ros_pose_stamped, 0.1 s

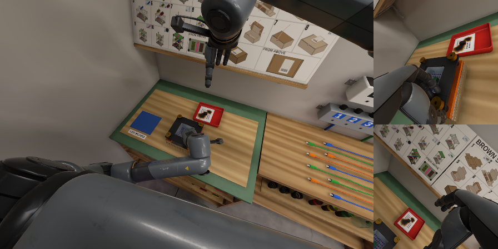R 503 46 454, 0 0 -100, 100 0 0, 96, tips 17 -13 122, 29 106 123, 6 107 125, -18 107 121. L 415 77 102, 0 -2 -100, -81 -59 1, 35, tips 16 -21 123, 26 -73 125, 6 -72 125, -13 -40 66. Base. Head 16 56. Camera 119 18 713, 54 16 -83, 28 -96 0
right_pose: {position: {x: 0.5034, y: 0.0463, z: 0.4536}, orientation: {x: -0.707, y: -0.707, z: 0.000, w: 0.001}}
right_gripper: {position: 0.0960}
right_thumb: {thumb_x: 0.0168, thumb_y: -0.0127, thumb_z: 0.1219}
right_index: {index_x: 0.0291, index_y: 0.1060, index_z: 0.1235}
right_middle: {middle_x: 0.0056, middle_y: 0.1070, middle_z: 0.1246}
right_ring: {ring_x: -0.0180, ring_y: 0.1068, ring_z: 0.1211}
left_pose: {position: {x: 0.4151, y: 0.0775, z: 0.1018}, orientation: {x: 0.892, y: -0.452, z: 0.003, w: 0.008}}
left_gripper: {position: 0.0346}
left_thumb: {thumb_x: 0.0162, thumb_y: -0.0213, thumb_z: 0.1231}
left_index: {index_x: 0.0258, index_y: -0.0725, index_z: 0.1250}
left_middle: {middle_x: 0.0056, middle_y: -0.0724, middle_z: 0.1249}
left_ring: {ring_x: -0.0131, ring_y: -0.0400, ring_z: 0.0663}
base: {forward: 0.0000, left: 0.0000, turn_left: 0.000}
head: {pan: 0.279, tilt: 0.977}

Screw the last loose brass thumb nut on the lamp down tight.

right_pose: {position: {x: 0.5032, y: 0.0481, z: 0.4538}, orientation: {x: -0.707, y: -0.707, z: 0.000, w: 0.000}}
left_pose: {position: {x: 0.4147, y: 0.0789, z: 0.1026}, orientation: {x: 0.892, y: -0.452, z: 0.003, w: 0.004}}
left_gripper: {position: 0.0345}
left_thumb: {thumb_x: 0.0163, thumb_y: -0.0206, thumb_z: 0.1225}
left_index: {index_x: 0.0257, index_y: -0.0725, index_z: 0.1250}
left_middle: {middle_x: 0.0056, middle_y: -0.0723, middle_z: 0.1249}
left_ring: {ring_x: -0.0133, ring_y: -0.0398, ring_z: 0.0661}
head: {pan: 0.280, tilt: 0.977}
